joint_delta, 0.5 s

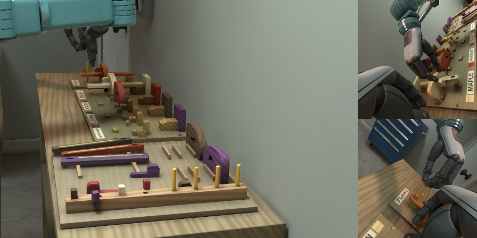R joints 102 12 -95 77 90 -48 7, 565 71 115, 2 3 -100, 50 87 4, 9, tips 15 29 124, 15 64 126, 7 43 74. L joints 79 39 -52 72 107 -73 -52, 598 180 144, 7 -25 -96, -25 93 -26, 5, tips 15 -37 124, 21 -56 125, 4 -57 125. Torso joints 267. Base. Camera -463 -1272 424, 71 65 -28, 69 -73 4

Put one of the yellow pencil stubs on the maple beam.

R500499502497502498498526t500480502i502522502m498511527 L500500500500500500500501t500500500i500500500m500500499
